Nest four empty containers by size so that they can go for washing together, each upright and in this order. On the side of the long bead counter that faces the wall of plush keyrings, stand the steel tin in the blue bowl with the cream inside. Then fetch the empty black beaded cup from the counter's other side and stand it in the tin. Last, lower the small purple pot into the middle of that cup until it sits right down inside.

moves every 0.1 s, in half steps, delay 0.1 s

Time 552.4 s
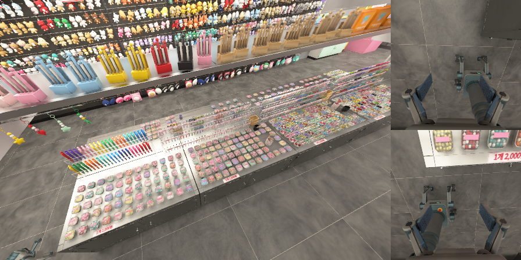C547 R207817239500600500594500534096e285759219 L099818199500600500594500534096e049770137

hold
B500497500
B500493500
B500489500
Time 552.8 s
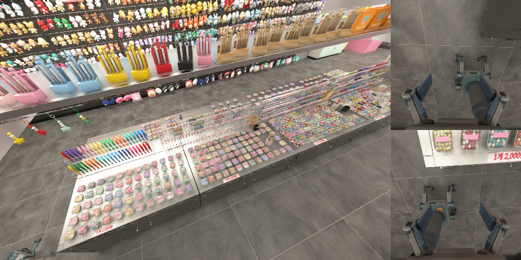C547 R207817239501600500594500534096e286759219 L100818200500600500594500534096e049770138

B500486500
B500484500
B500481500
B500477500
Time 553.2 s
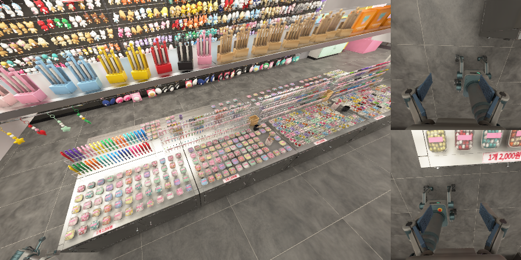C547 R214817241500600500594500534096e292759221 L106818202500600500594500534096e055769140

B500474501
B500471501
B500468500
B500465500
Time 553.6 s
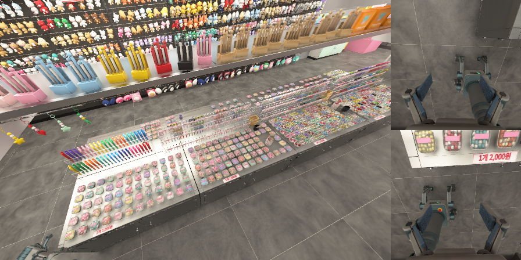C547 R225817245500600500594500534096e302759225 L117818206500600500594500534096e065769143

B500462500
B500459500
B500457500
B500454500
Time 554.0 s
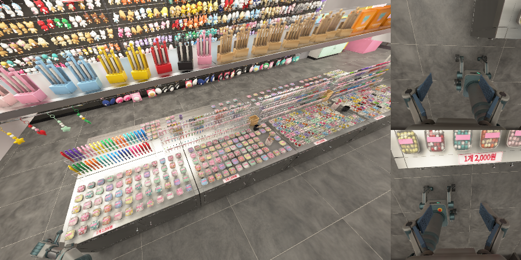C547 R241817251500600500594500534096e318759230 L133818212500600500594500534096e081769149

B500451500
B500449501
B500447501
B500444500
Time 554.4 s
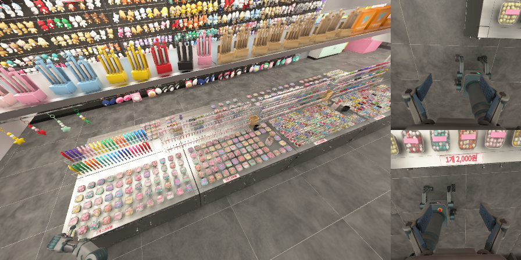C547 R262817259500600500594500534096e338759238 L154818219500600500594500534096e101769156

B500442500
B500440500
B500438500
B500436501
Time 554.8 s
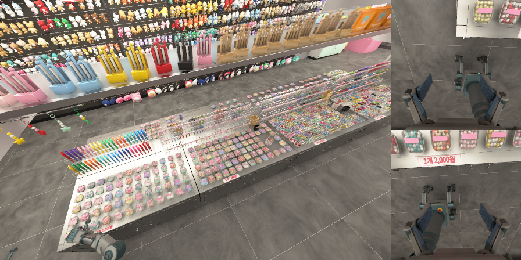C547 R286817268500600500594500534096e362759247 L178818228500600500594500534096e125769165

B500435501
B500434500
B500432500
B500430500
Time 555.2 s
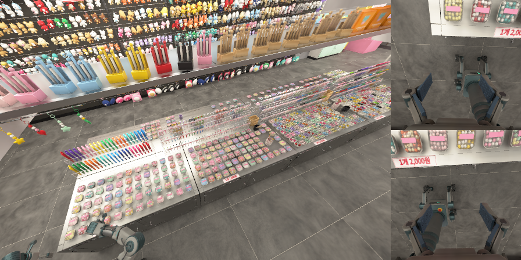C547 R313817278500600500594500535096e389759257 L206818238500600500594500534096e152769175

B500429500
B501428501
B501427501
B500426500
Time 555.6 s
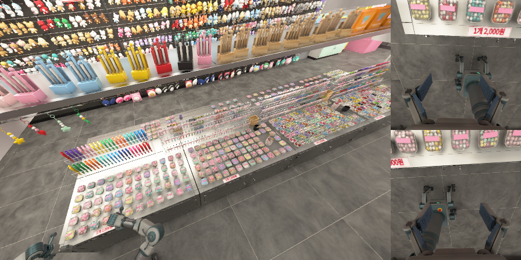C547 R343817289500600500594500535096e418759268 L235818249500600500594500534096e181769186

B500426500
B500426501
B500425501
B500425500
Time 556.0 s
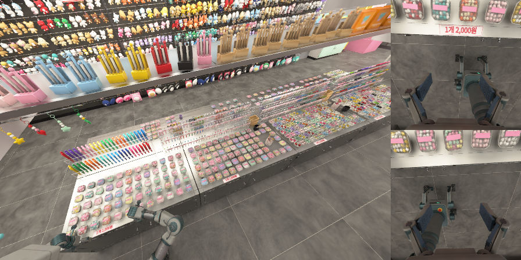C547 R374817301500600500594500535096e449759280 L266818261500600500594500534096e212769197

B500425500
B500425500
B500425500
B500426501
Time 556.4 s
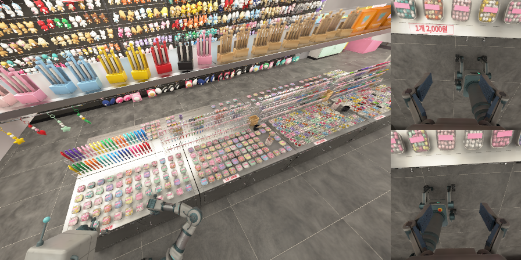C547 R405817313500600500594500535096e480759292 L298818272500600500594500534096e244770209

B500426501
B500427500
B500428500
B500429500
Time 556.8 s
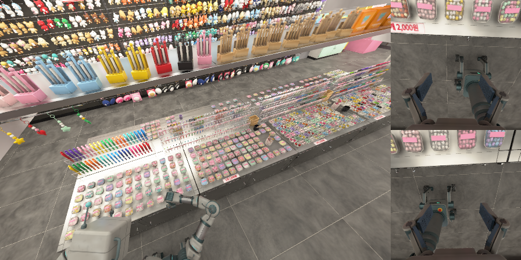C547 R436817324500600500594500535096e511759303 L328818284500600500594500535096e275770220

B500429501
B500431501
B500432500
B500434500
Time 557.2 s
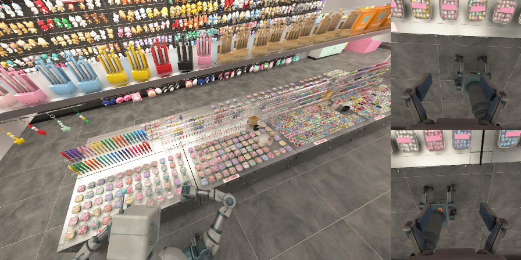C547 R465817335500600500594500535096e540759315 L357818295500600500594500535096e304770231

B500436501
B500437500
B500439500
B500441500
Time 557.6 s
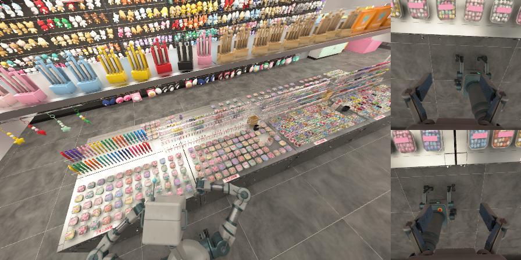C547 R492817345500600500594500535096e567759325 L384818305500600500594500535096e331770241

B500443500
B500445501
B500448501
B500450500
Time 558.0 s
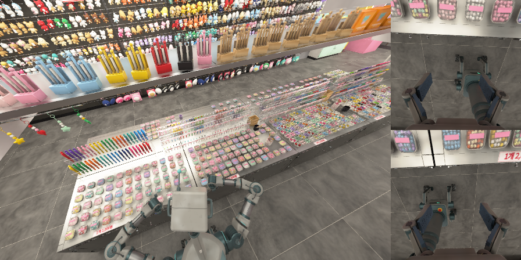C547 R515817354500600500594500535096e591759334 L408818313500600500594500535096e355770250

B500453500
B501455500
B501458500
B500461500
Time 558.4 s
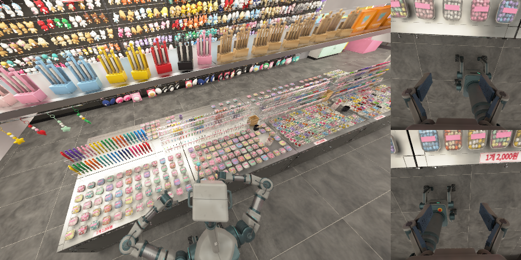C547 R534817362500600500594500535096e610759342 L427818321500600500594500535096e375770257

B499464500
B500466500
B500469501
B500472501
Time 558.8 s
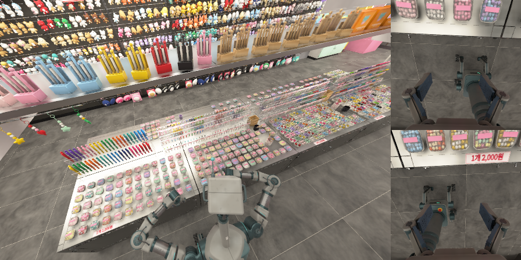C547 R549817367500600500594500535096e626759348 L442818326500600500594500535096e390770263

B500476500
B500479500
B500482500
B500485500
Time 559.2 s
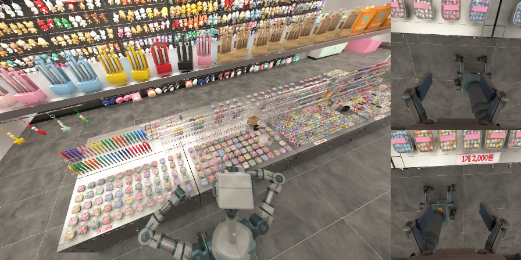C547 R559817371500600500593500536096e636759352 L451818330500600500594500535096e400770267

B500488500
B500492500
B500495500
hold
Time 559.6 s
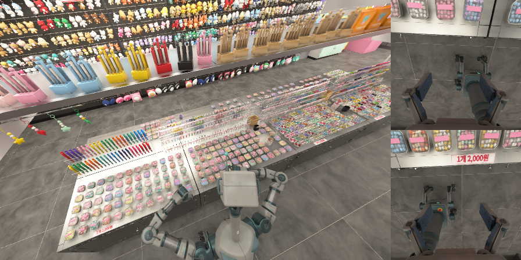C547 R563817373500600500593500536096e641759354 L456818332500600500594500535096e406770269

B500498500
B500496500
B500492500
B500488500
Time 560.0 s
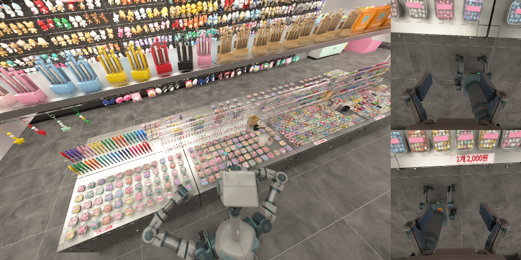C547 R564817373500600500593500536096e642759354 L456818332500600500594500535096e407770269

B500484500
B500481500
B500478500
B500475500
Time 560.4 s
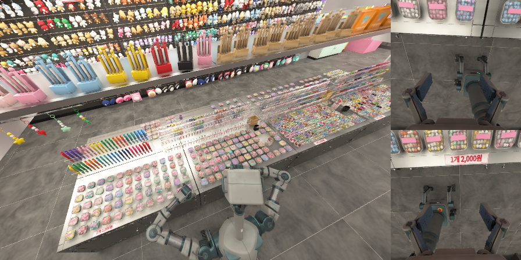C547 R571817376500600500593500536096e649759356 L464818335500600500594500535096e413769272

B500473500
B500470500
B500466500
B500462500
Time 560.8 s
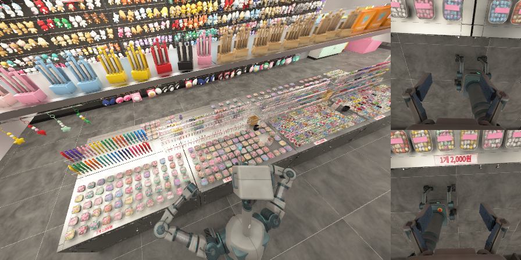C547 R583817380500600500593500536096e660759361 L475818339500600500594500535096e424769276

B500460500
B500457500
B500454500
B500452500
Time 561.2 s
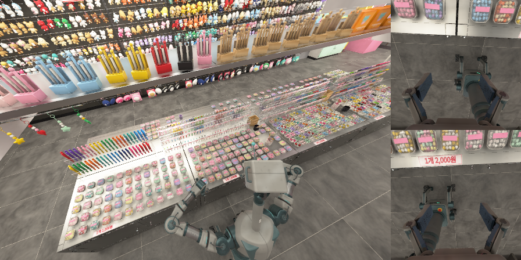C547 R600817387500600500593500536096e677759367 L493818346500600500594500535096e441769283

B500450500
B500447500
B500444500
B500442500
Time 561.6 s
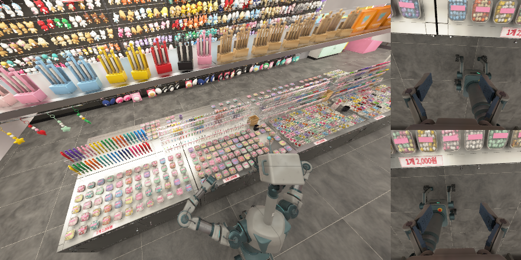C547 R621817395500600500593500536096e698759375 L514818354500600500594500535096e462769290

B500440500
B500438500
B500436500
B500435500
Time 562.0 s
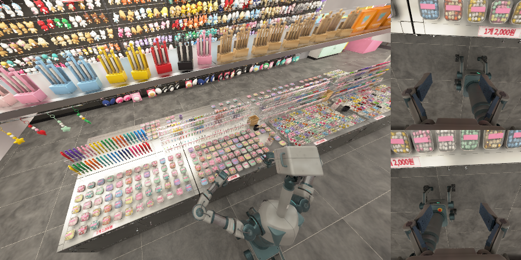C547 R647817405500600500593500536096e723759384 L539818364500600500594500535096e487769300

B500433500
B500432500
B500430500
B500429500
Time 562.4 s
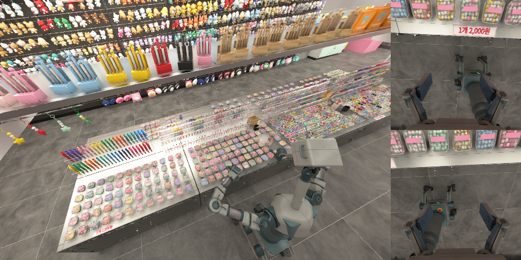C547 R675817415500600500593500536096e750759395 L568818374500600500594500535096e514769310

B500428500
B500427499
B500426499
B500426500
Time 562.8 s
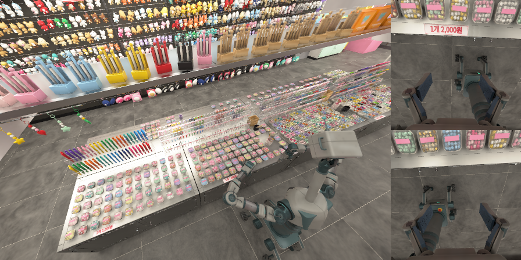C547 R705817427500600500594500535096e780759406 L598818386500600500594500535096e544769322

B501425500
B501425500
B500425500
B499425500
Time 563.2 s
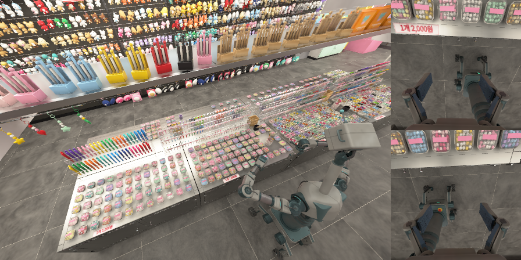C547 R736817439500600500594500535096e811759418 L629818398500600500594500535096e575770334

B500425500
B500426500
B500426500
B500427500
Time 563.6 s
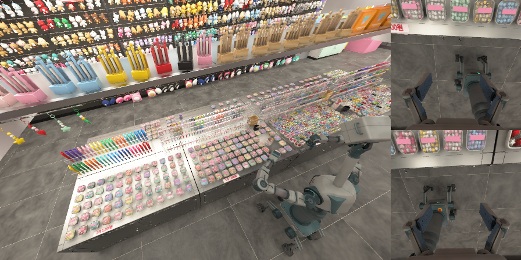C547 R768817451500600500594500535096e842759430 L660818410500600500594500535096e607770346

B500428500
B500428500
B500429500
B500431500
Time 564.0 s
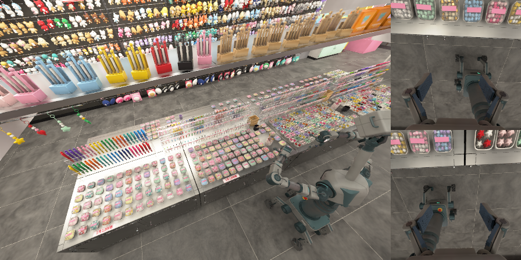C547 R798817462500600500594500535096e873759442 L690818421500600500594500535096e637770357

B500432500
B500433500
B500435500
B500437500
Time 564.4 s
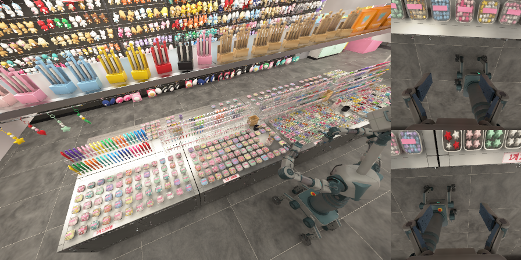C547 R826817473500600500594500535096e901759452 L719818432500600500594500535096e665770368

B500439500
B500441500
B500443499
B500446499
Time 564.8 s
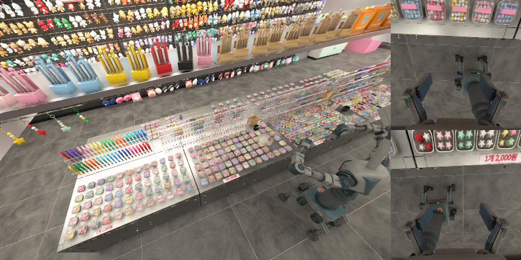C547 R851817483500600500594500535096e927759462 L744818442500600500594500535096e691770378

B500448500
B500450500
B500453500
B500455500
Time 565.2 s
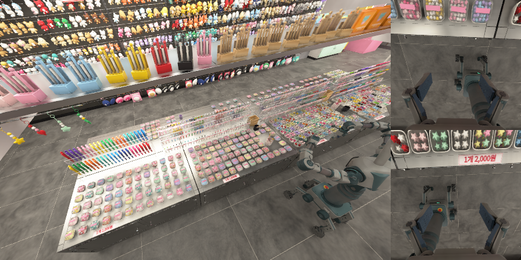C547 R873817491500600500594500535096e949759470 L766818450500600500594500535096e713770386

B500458500
B500461500
B500464500
B500467500
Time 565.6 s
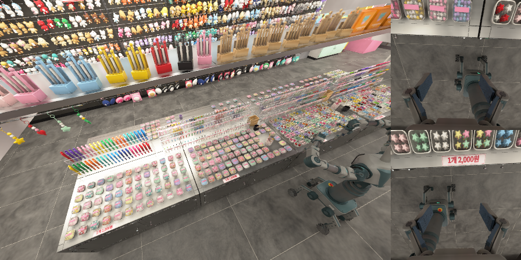C547 R890817497500600500594500535096e967759477 L783818457500600500594500535096e731770393

B500470500
B500473500
B501477500
B501480500
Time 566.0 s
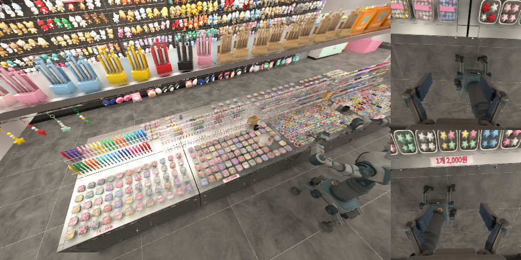C547 R902817502500600500594500535096e979759482 L795818461500600500594500535096e743770398

B500483500
B499486500
B500490500
B500493500
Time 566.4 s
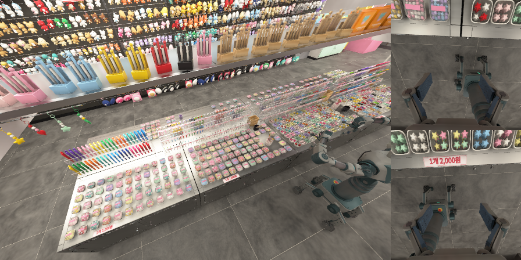C547 R909817504500600500594500535096e986759485 L802818464500600500594500535096e751770400

hold
hold
hold
hold
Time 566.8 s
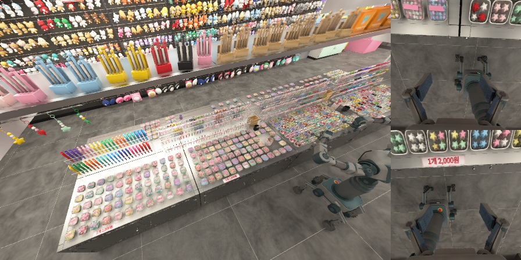C547 R910817505500600500594500535096e988759485 L803818464500600500594500535096e752770401

hold
hold
hold
B500497500
B501493500
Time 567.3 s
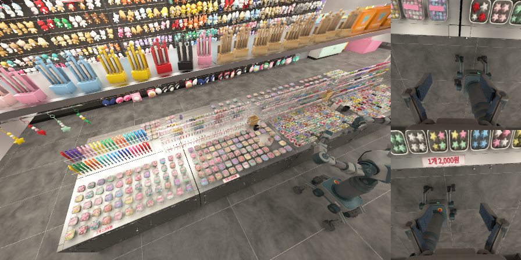C547 R910817505500600500594500535096e988759485 L802818464500600500594500535096e752770401

B503487500
B504482500
B504476500
B505472500
